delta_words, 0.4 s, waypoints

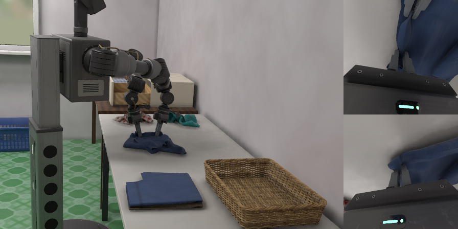R -43 646 2108, -21 97 -15, 28 -9 -95, 7. L -138 647 2080, 27 96 -3, 28 -10 -95, 13. Base. Camera 666, 1 24 97, 100 -6 0

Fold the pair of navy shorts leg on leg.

R right 3 up 7 near 5 tipaway 0 close 2 L right 1 up 9 near 4 tipaway 1 tipleft 1 close 4 B500500500
